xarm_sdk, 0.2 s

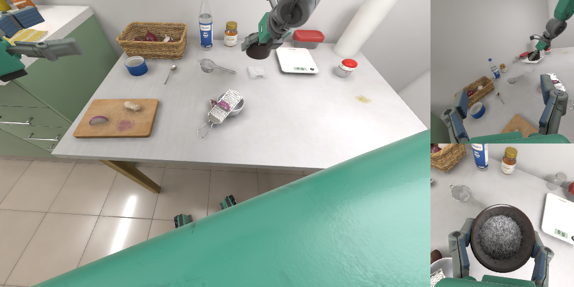R 572 -351 943, 67 -13 -73, -19 -98 0, 93. L 515 146 1076, 53 -84 -7, -84 -52 -13, 116. Base. Camera 107 -22 1199, 48 -18 -86, -34 -94 0
right.set_servo_cartesian([571.6, -351.0, 942.8, -179.7, -43.0, -11.2])
right.set_gripper_position(679)
left.set_servo_cartesian([514.8, 146.2, 1075.7, -118.5, -81.5, -119.5])
left.set_gripper_position(850)
base.move(0.0, 0.0, 0.0)

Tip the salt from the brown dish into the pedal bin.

right.set_servo_cartesian([571.3, -350.1, 943.7, -179.7, -43.0, -11.1])
right.set_gripper_position(608)
left.set_servo_cartesian([514.8, 147.2, 1075.6, -118.4, -81.5, -119.6])
base.move(-0.7, -1.0, 0.0)
